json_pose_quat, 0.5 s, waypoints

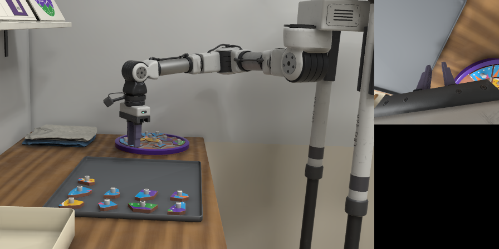R 714 -160 809, 0 0 -100, 50 -86 0, 26. Base. Camera 730 1363 1184, -12 -97 -20, -99 11 4
{"arm": {"position": [0.714, -0.160, 0.809], "rotation": [0.000, 0.966, 0.260, -0.001], "gripper": 0.026}, "base": [0.000, 0.000, 0.000]}

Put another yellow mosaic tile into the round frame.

{"arm": {"position": [0.818, 0.013, 0.803], "rotation": [0.000, 0.899, 0.437, 0.000]}}
